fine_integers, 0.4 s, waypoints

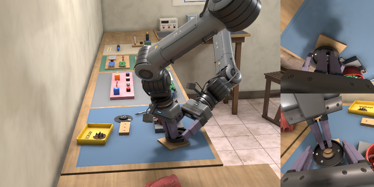R 331 147 41, 76 42 -50, 48 -88 0, 81. L 352 162 39, -24 -19 -95, 62 -78 0, 9. Base. Camera 505 1176 544, -5 -94 -33, -100 7 -4
33121,14657,4063,-24486,-6255,-14086,8093,35151,16234,3917,28402,9942,-4492,922,0,0,0

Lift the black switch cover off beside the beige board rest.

33075,14622,4098,-24482,-6251,-14081,7463,35207,16324,3745,28207,9865,-4987,962,35,51,-1
